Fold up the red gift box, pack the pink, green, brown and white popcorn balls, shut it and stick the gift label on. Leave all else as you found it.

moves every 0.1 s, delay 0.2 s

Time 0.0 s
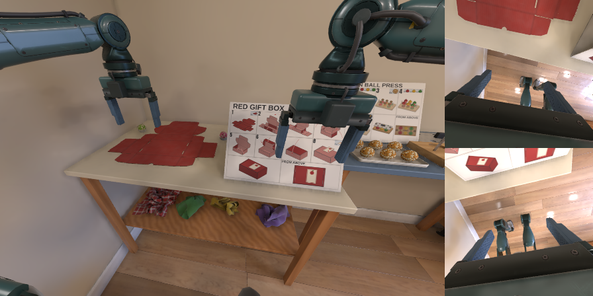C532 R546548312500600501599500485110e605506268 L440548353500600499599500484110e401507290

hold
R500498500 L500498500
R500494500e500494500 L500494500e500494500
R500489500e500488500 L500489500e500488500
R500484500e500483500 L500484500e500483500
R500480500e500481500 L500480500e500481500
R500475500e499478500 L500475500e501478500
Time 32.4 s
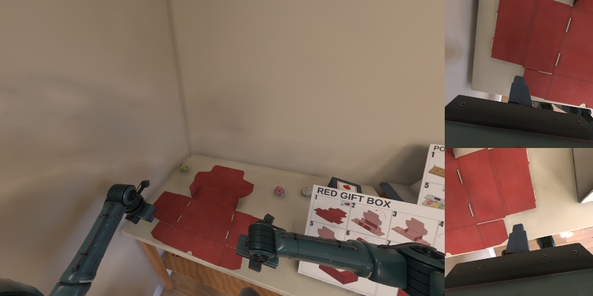C532 R528647307508597523594500467000e596590275 L428649341508597523595500467000e416617258

R489518503500500500500 L500518500
R488511503 L507510498
R487504504 L511504496
R490503503 L509503497
R493503502 L505503498499501499500
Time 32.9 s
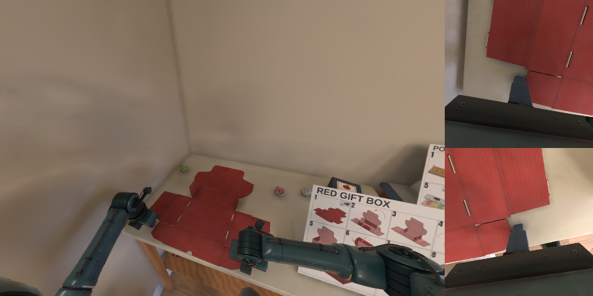C532 R523656309509597523594499467000e590593277 L428658341507597523595501468000e417618256

hold
hold
R496497502501500502500 L503497499499500498500
R495490503501500504500 L505490499499500496500
R493481503502500507500 L508481498498501494500
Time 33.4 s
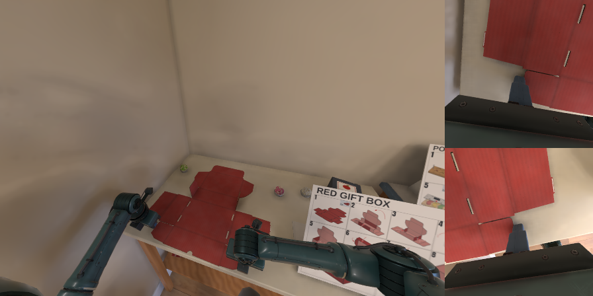C532 R521656309509597522594499467000e588594277 L429658340507597523594501467000e417619255

R489475503503500509500 L511477496497501491500
R483474505504500511500 L517477494496500489500
R481476507504499511500e504494502 L519479494496500489500e510502508
R493483502503499508500 L507485498497501492500
R510494497 L491496503
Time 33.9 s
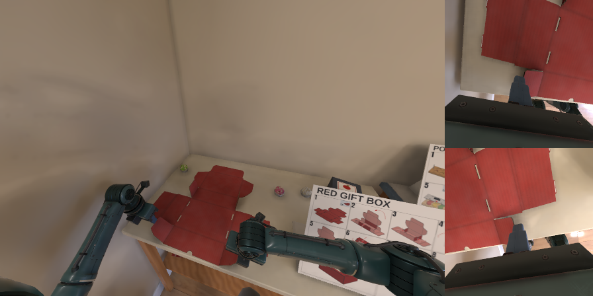C532 R518647310499597526594510466000e591592277 L432648339517597520594490468000e417618258

R519512494 L481512507
R519526493 L481525507
R512522496 L488521504
R505508499 L495508501
hold
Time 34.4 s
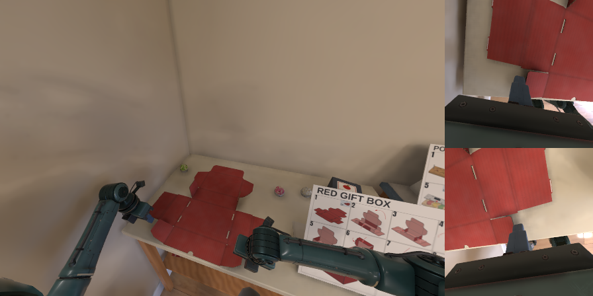C532 R522648309492596528593517468000e598592272 L429650341524596517593483467000e417617260

hold
R501509501500499501500 L502509499500499500500
R501516502500499502500 L504516497499498498500
R495508504502499505500 L511507495498499494500
R486493506503500509500e502499499 L517492494497500491500
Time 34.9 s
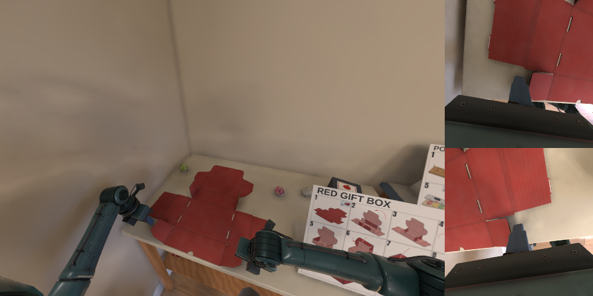C532 R524653309491596528593518468000e599593270 L428655340524596517593482468000e417617259

R478484507504500512500e501498501 L522484493496500488500
R473481509505500514500 L527482491496500487500
R462483512504499513500 L537487488496501488500
R461489513502500508500 L538491488497500492500e506504494
R461497513502500504500 L539499487498500495500e506504490
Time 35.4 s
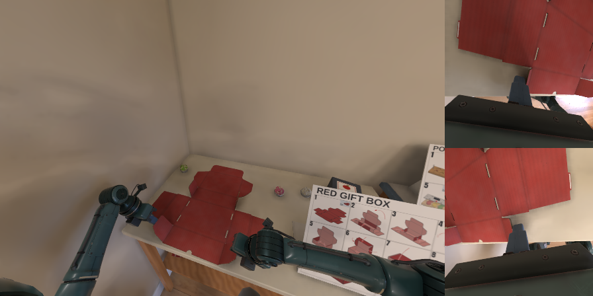C532 R516649312476591534589535470000e600593269 L437650337539591513589465471000e420619259

R463507512 L538508488
R469517510 L532518490
R476522507 L525522493
R486518504e485505502 L514519495500501500500
R495509501 L504509498
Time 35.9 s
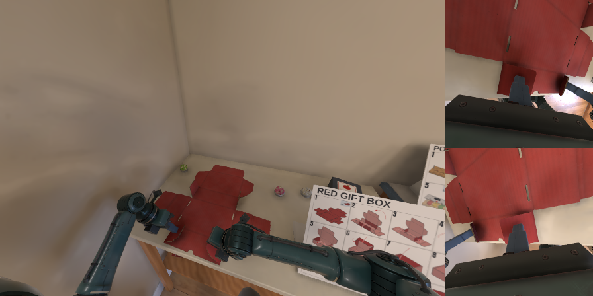C532 R495651319469588536586542471000e584598275 L457652330546588510586458472000e426622254

R503495499 L497496500
R509485497 L492486502
R519479495 L481479506
R527480492 L473479509
R532484491498500496500 L468484511501500503500
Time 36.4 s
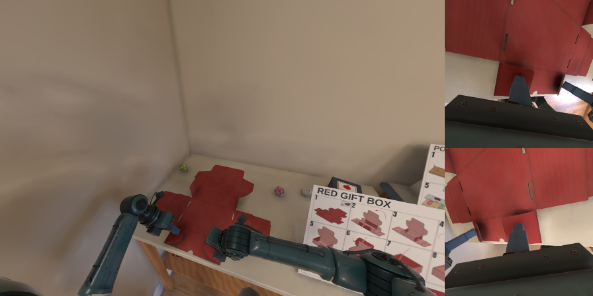C532 R495649318469588536586542472000e583598275 L457651330546588510586458471000e427622253

R532489488497500492500e521486499 L468488512503501507500e478490511
R522496479496500489500e508491503 L481492515504508510500e475487515
R511502470495500486500e493499506 L496495518505515511500e482487522
R504506468494500485500e482504508 L502497519506518511500
R501508470493500485500e477505509 L503497520506519511500
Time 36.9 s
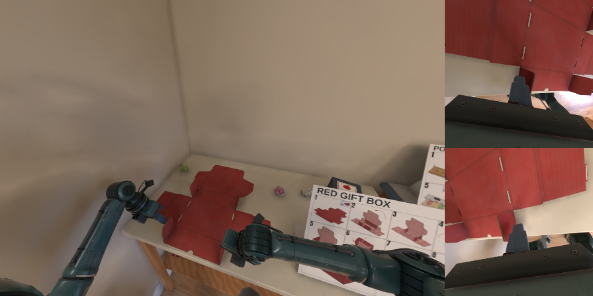C532 R509644310480593532590530470000e594593274 L444644337537592511587469462000e417617260

R499508472492500485500 L503496520506519511500
R499508476493500485500 L502496519505517511500
R500505486496500491500 L502498511503510507500
R500502495 L501499504
L500500500501500500500
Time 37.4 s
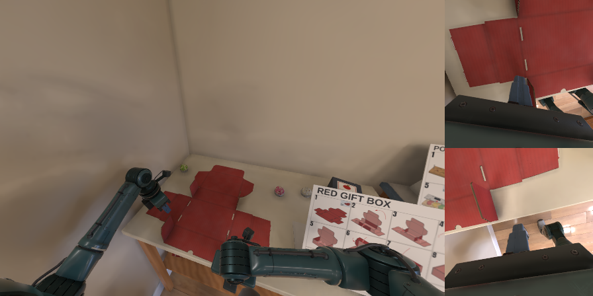C532 R510648295505598520595501468000e582596278 L446643347522597510573490433000e414611272

L500500500
R499500501 L501500501500503500540
R495501502 L506501508502515504540
R491503504 L512502514504527508540
R489504506 L515503517505533509540
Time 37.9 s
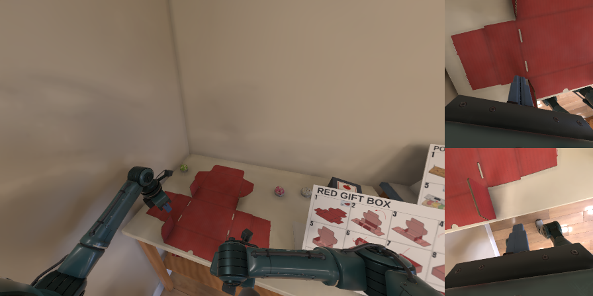C532 R510648295506598520595501468000e581596278 L446643348521597510570492429005e414610274

R489504506 L517503516505534509540
R489504506 L523505510504534509540
R490504506 L531508502503534510540
R490503505500500500500 L537511496501534510533
R490503505 L538514493499532510500
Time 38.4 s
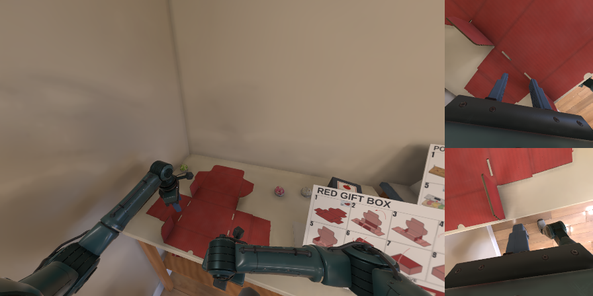C532 R504650298506598520595500468000e576597280 L457645355511599509515507401050e416605284

R491504505 L533522493496525507500
R494505505 L524528494493516504500
R497505504 L512528496495508502500
R500504503 L504523499
L500514499
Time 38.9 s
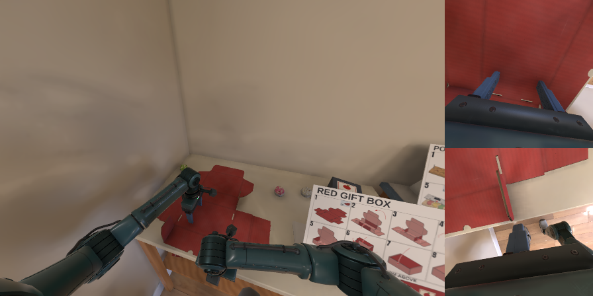C532 R499652301506598520595500468000e570598280 L474656352500600500469500405078e427603291

hold
hold
hold
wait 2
R500501502
R500501503
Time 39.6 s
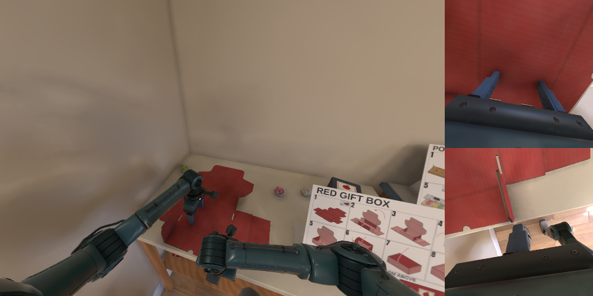C532 R499653302506598520595501468000e570598281 L474658353500600500468500405079e429603293

L500514499
R500500502
hold
hold
R492497498500504499500e491499503 L499514500500503500500
R484495495500507499500e482500503 L498514502500507500500
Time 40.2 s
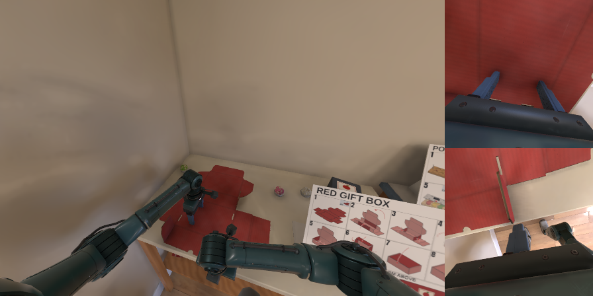C532 R500653302506598520595501468000e570598281 L474658353500600500468500405079e429603293

R479496495499509500500 L497514504501510500500
R478499497499511500500 L496514505501512501500
R478501498500511500500 L495514505501511501500
R481501499500509500500 L494514504501510501500
R490501501
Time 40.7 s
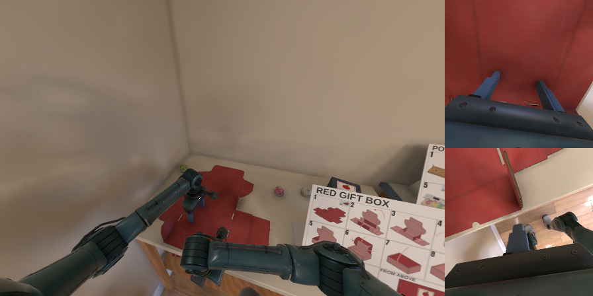C532 R490651300510598518589500454000e561599282 L474658354501600499455500411077e429602294

hold
R499501502 L494514501501502501500
hold
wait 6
R508499522498490501500 L494513501
R516498542497481502500 L494511501
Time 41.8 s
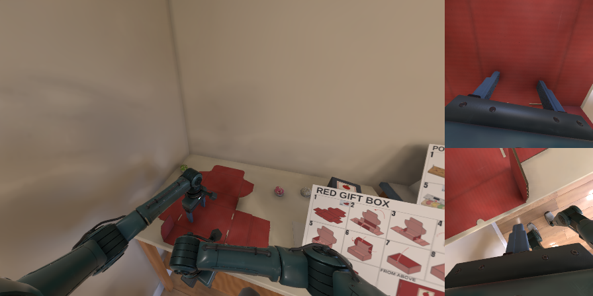C532 R486651300511598518586500449000e555600281 L474658355501600499450500414079e429602295

R518504548497485501500e518483514 L494509501
R514511540 L494508500
R508517524500498500500 L495506500
R502518509500500500500 L495505500
R496512500500503500500
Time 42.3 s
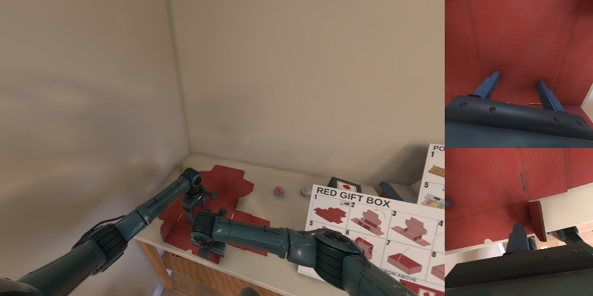C532 R492652315506598516594500466000e561594285 L474658354501600499449500414078e429601295

R492508498500506500500
R487508497500508501500
R482508496500509501500
R481508495500509501500 L498504499
R481509495500509501500
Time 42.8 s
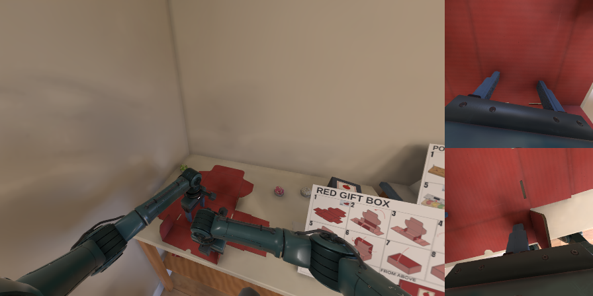C532 R492656319508598516592499460000e558595284 L473658355500600500448500414078e428601295

R483508496500509502500 L499504500
R484506495499507502500
R489495490500502501500
R493484481500497501500e504498502 L500505500
R493483472501497500500 L500508500
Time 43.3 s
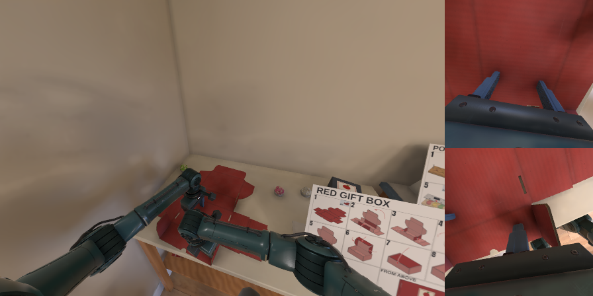C532 R485656318511598515584499446000e550596283 L472658354499600500448500415078e428601294

R490492463502499499500 L500511500
R499502463 L500512500
R511506471
R512506485
R505503496500500500500
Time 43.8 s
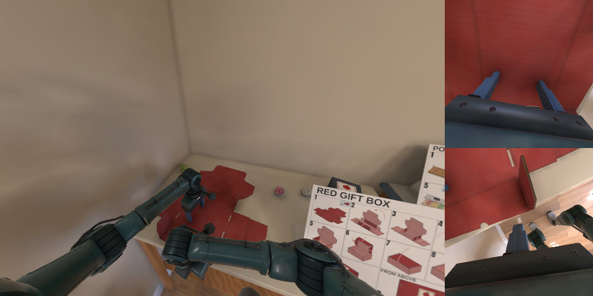C532 R482651302510598518586500449000e551599281 L473658355500600500448500415078e429601295

R500501501 L500512500
hold
R500500501 L500512499
R500500498500498500500 L498511496
R500500494500496500500 L496510491
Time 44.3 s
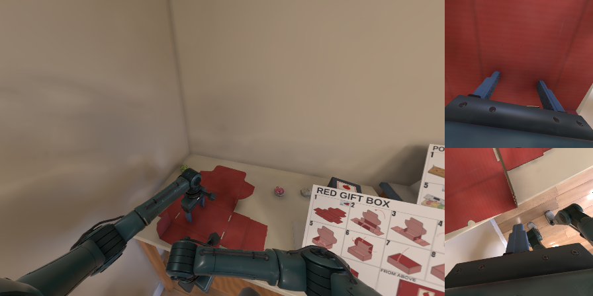C532 R485652297510598518586500449000e554601280 L473658355500600500448500415078e428601295

R499499492500494500500 L493510487
R499498491500494500500e502497502 L492510485
R501499493500495500500 L492510486
R503501496499495500500 L492510486
R506502501 L495511492
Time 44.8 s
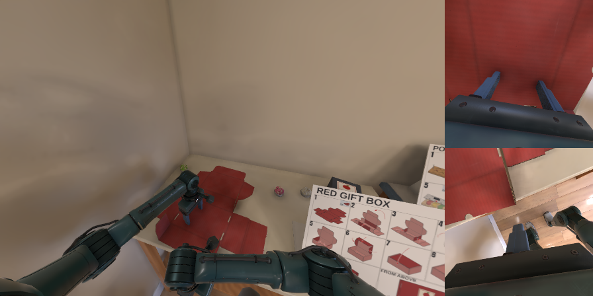C532 R485651293509598519590501456000e555600280 L471658351500600500448500414076e425603292

R507502505 L498512497
R505502505 L498513499
hold
hold
hold
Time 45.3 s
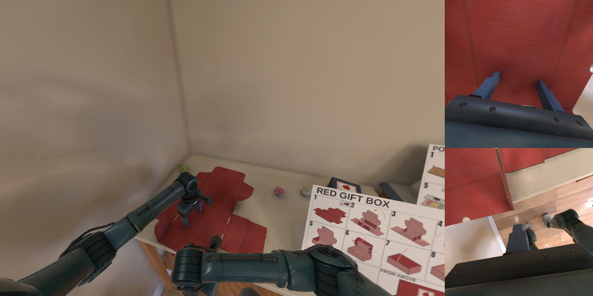C532 R487652294508598519591500459000e558600280 L470658349500600500448500414077e423603291

R506499511500499499500
R511497519
R510490519500499500500
R506483515499500501500
R506479516498500501500
R507477519496500501500
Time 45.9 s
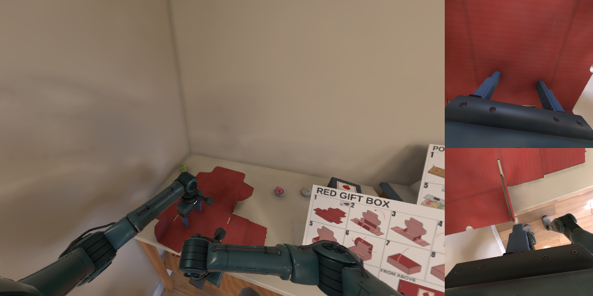C532 R491650300508598519592500460000e561598282 L470658349500600500448500414077e423603291

R510478526496500501500e509485511
R514482533496500501500e511484511
R516490538495501502500e511486509
R516497539495501502500
R516505538495501501500
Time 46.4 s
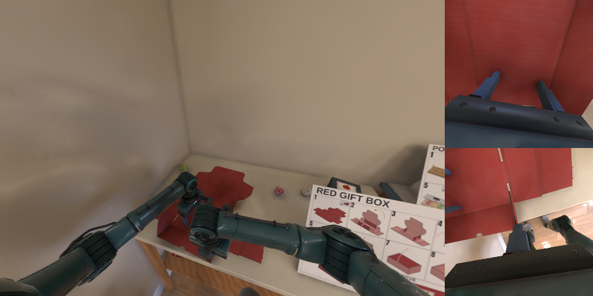C532 R495638310505599513592500461000e565591287 L470658350500600500449500414077e424603291

R516511536495500501500
R515509533496500501500
R514503532
R515491537503500499500
R517484542506500497500
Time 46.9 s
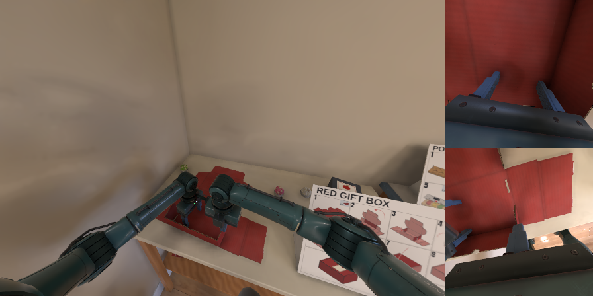C532 R503637328501600504592500461000e568587290 L470658350500600500449500414077e423603291

R521487551510500496500
R524494558513500495500e497482509
R526499561515500494500e493483509
R524501560514500494500
R519513550508500496500
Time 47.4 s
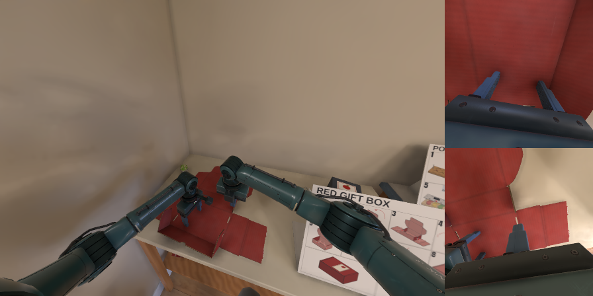C532 R514632352507598517592500460000e566578294 L470658349500600500449500414077e423603291

R515525538
R508533522499499501500
R502536507496499502500
R499527500497500502500
R498512499
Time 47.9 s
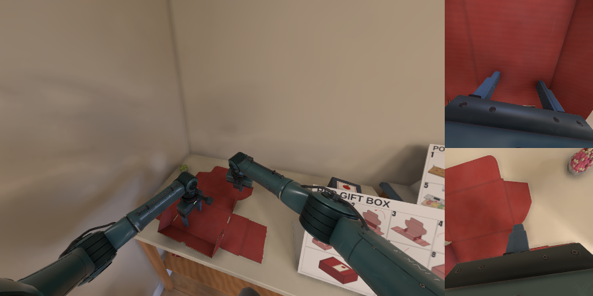C532 R524640375512595527592500461000e553575296 L470658349500600500449500414077e423603291

hold
hold
hold
hold
R500502501
hold
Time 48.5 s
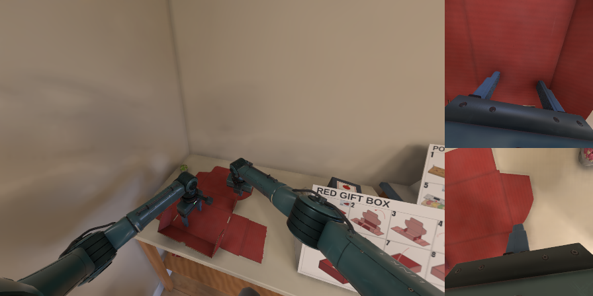C532 R524646375510596525592501461000e548576295 L470658349500600500449500414077e423603291

R499502501
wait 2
R495495494
R491487487500499499500
R491483482502499498500
R489482478504499498500e532503499
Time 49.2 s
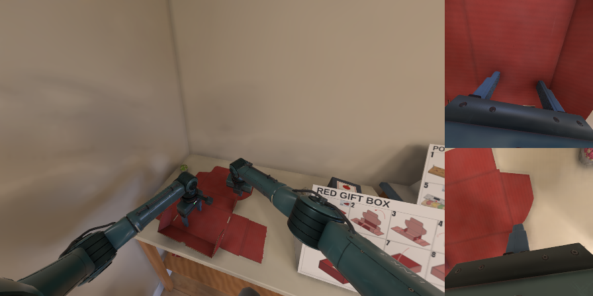C532 R523646374510596525592501461000e550576295 L470658349500600500449500414077e423603291

R486484472504500499500e529502498
R484488467502500499500
R483495463
R483503462
R485511464
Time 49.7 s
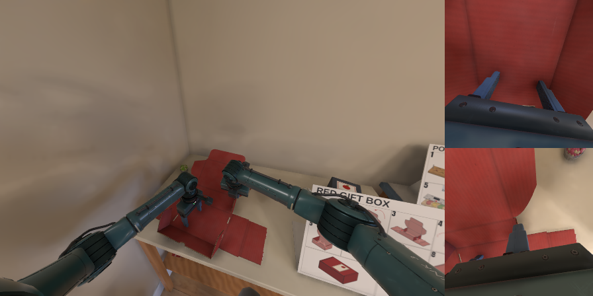C532 R517635362513593533592500461000e566578294 L470658349500600500448500415078e423603291

R486517468
R489520477
R493520485
R497515493
hold
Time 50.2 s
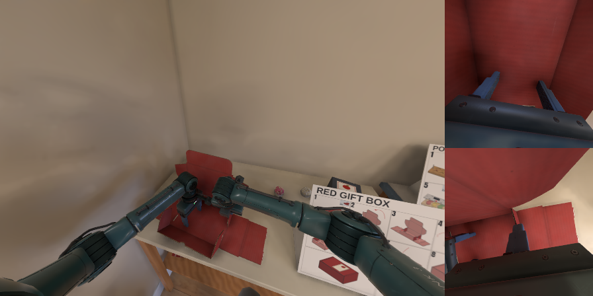C532 R510639344513594532592500461000e568584291 L470658349500600500448500415078e423603291

hold
hold
L498490501504494498500
L496468503508489496500
L487454500510490495500e476499488
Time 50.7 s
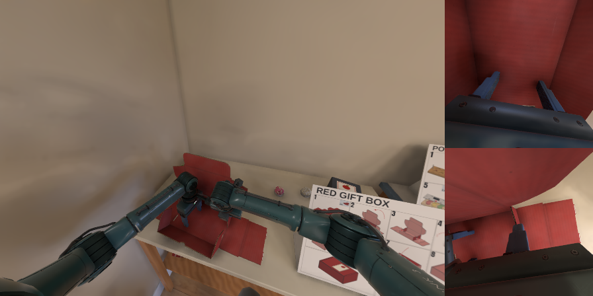C532 R509640343514593534592501461000e568585290 L470658350500600500448500415078e423603291

L476456492508494496500
L468462486507497497500
L464467483506499498500
L461480482504500498500
L460496483502500498500
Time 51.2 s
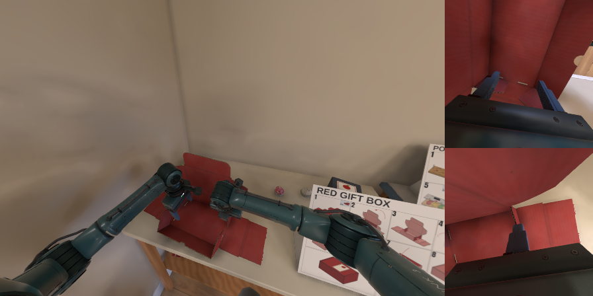C532 R509639343514593534592500461000e568585290 L461638346506599515461516409078e409602284

L471513489
L487522498
L501513512498500502500
L509498525495500503500
L512495532493500503500
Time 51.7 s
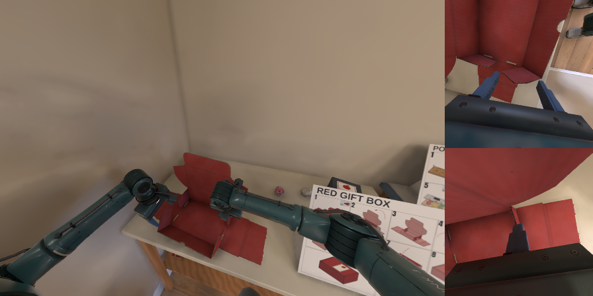C532 R510639343514593534592500461000e569585290 L445636339509598519462521410078e395598272

L513500533491500503500
L512507530491500504500
L510511526492500504500
L506517517495500502500
L503520509498500501500
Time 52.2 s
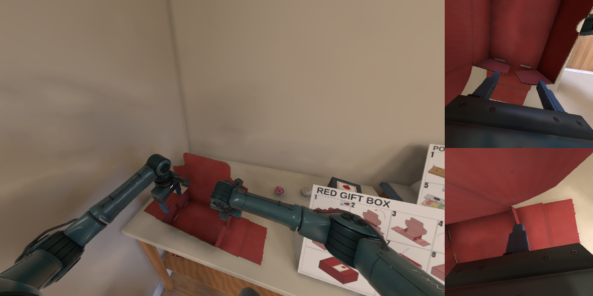C532 R509639343514593534592500461000e568585290 L451638354502600506460506408079e410597290

L500518502
hold
hold
R510496490496500501500e515497499 L498515498500499499489
R523483482495500501500e531493498
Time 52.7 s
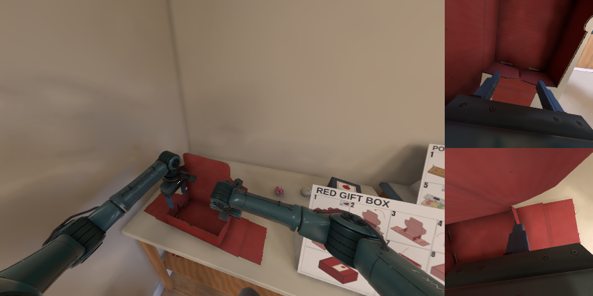C532 R509640343514593534592501461000e568585290 L453641360499600500460500408076e416595296

R539484481497500501500e544495491
R550499477496500501500e552500481
R555513475495501502500e554503473
R554520476495501502500e550503469
R551528477495501501500e544504467 L498514499
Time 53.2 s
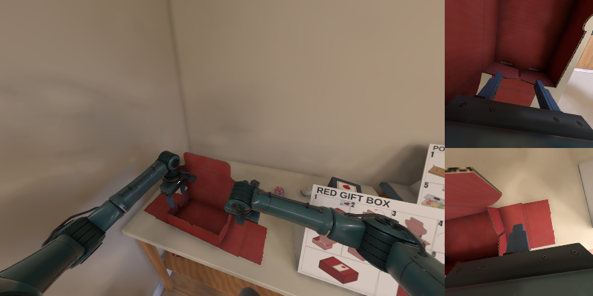C532 R524635333512595529592500461000e586584286 L453641360500600501460501408068e416595295

R545533479496501501500e535504468
R527532487497500501500
R508528497
R497524502
R494519503
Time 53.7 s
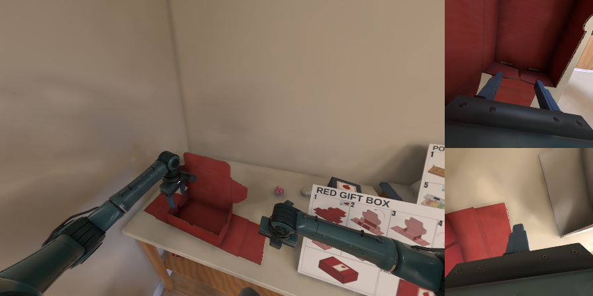C532 R548649321509597523592501460000e606586270 L453641360500600501460501408068e416595296

R491511505
R489504506
R489504506
L498514499499500500500
hold
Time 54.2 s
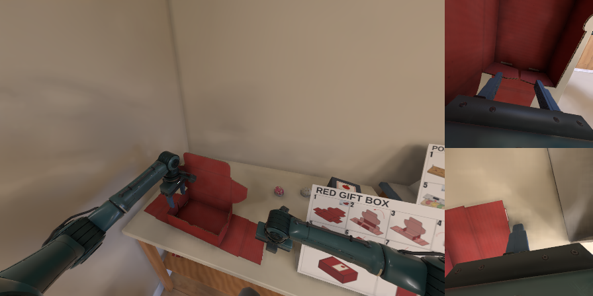C532 R546656323510597522592499460000e602590271 L453641360500600501460501408068e416595296

hold
R496498504501500502500
R495490506501500503500
R495480506502500505500
R490473507504500508500
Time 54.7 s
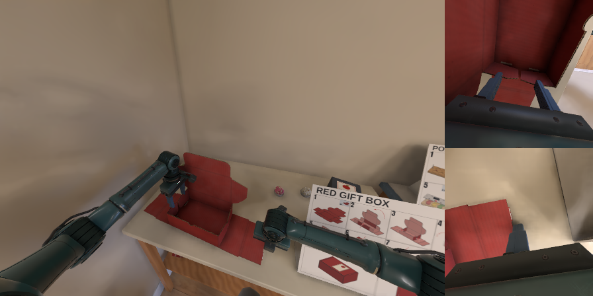C532 R544656323509597522592500460000e601590271 L453641360500600500460500408068e416595296

R482472510505500511500e507491501
R479474511505500512500
R492483505504500508500
R511496497
R522516492500500501500
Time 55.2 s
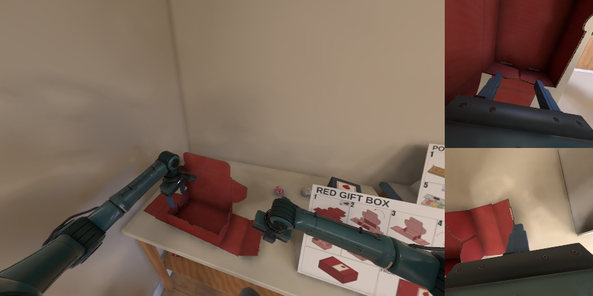C532 R539643326496596528591516461000e605586271 L453641360500600500461500408068e416595296

R522532492
R511535496500500501500
R500527501501500502500
R492513504502499505500
R488500506503500508500
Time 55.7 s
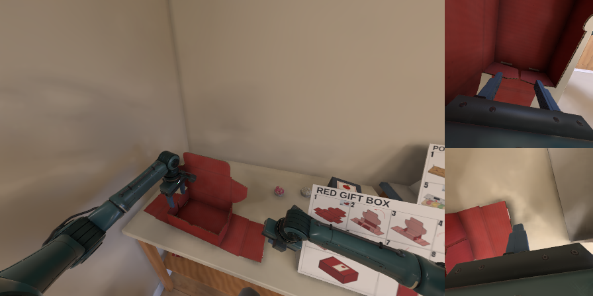C532 R547652323492595530590520461000e611588263 L453641360500600500461500408068e416595296

R488490506504500510500
R487483506505500512500
R481480509506500514500e507496495
R476482511506500515500 L499514498
R473488511506499515500
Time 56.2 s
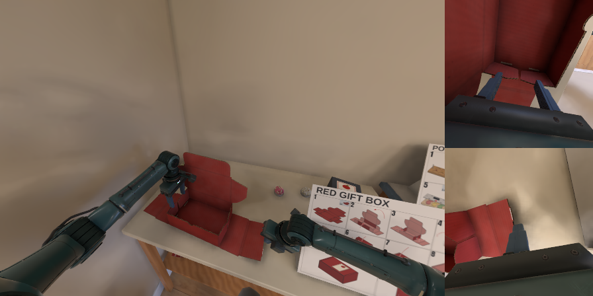C532 R543651324479591536586535463000e612589259 L453641360500600501461500408067e416595296

R477497510505500512500
R485513507503500509500
R492523504502500506500
R500501501500500500510 L500502501500500500500
R499502502500500500505
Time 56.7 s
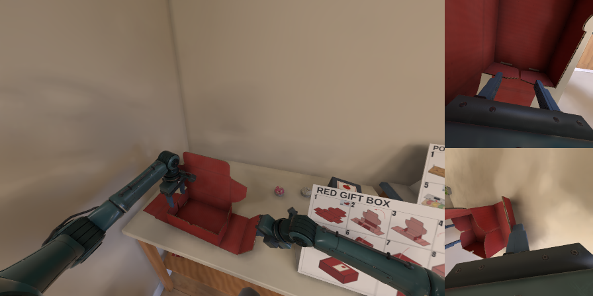C532 R533647329459580544576556467000e612591257 L453641360499600501461501408066e416595296

hold
R500500501
L499503499
hold
hold
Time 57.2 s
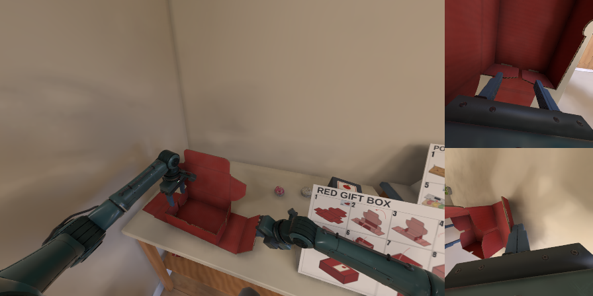C532 R533647328459580544576557467000e612591257 L453640361499600501461501408066e416595295

L498506499
L495510500499500499500
R498499502 L493513500
R494496505501500502500 L493516500
R491496507 L494517499498499500500
R490498508
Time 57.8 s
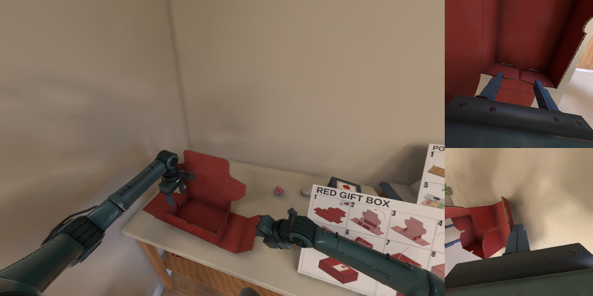C532 R532646329459580544576557468000e612591258 L452641362501600501460501408064e416595296

R490499507
hold
hold
hold
hold
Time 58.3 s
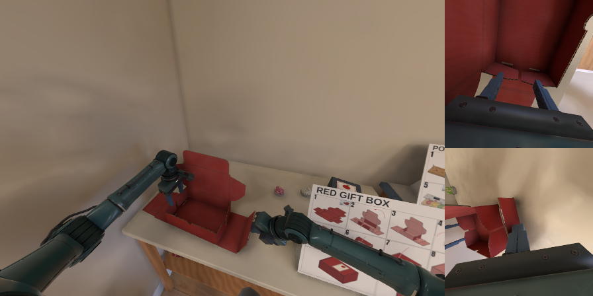C532 R529645331458579545575558468000e610592260 L451641362501600501461502408063e415595296

R497504503500500501500
R497506504500499502500
R496507504501499502500
R496507504501500502500
R496507503
R497507503
